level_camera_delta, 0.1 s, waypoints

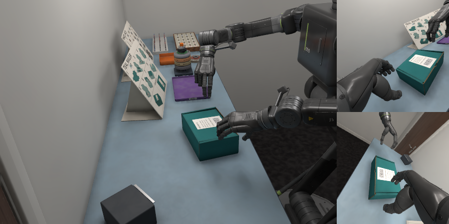R 122 560 1173, -3 99 -10, -26 -11 -96, 70, tips 15 4 125, 24 89 125, 6 89 125, -10 40 66, -21 39 60. L 168 573 862, -19 89 40, 92 31 -24, 60, tips 15 -9 125, 21 -84 125, 4 -84 126, -13 -84 122, -27 -87 109. Base. Camera 1617, -4 48 87, 100 8 0

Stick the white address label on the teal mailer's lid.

R490494542497513500500t500500500i500500500m500500500r500500500l500500500 L500500501500500500499t500500500i500500500m500500500r500501500l500501500 B500500500
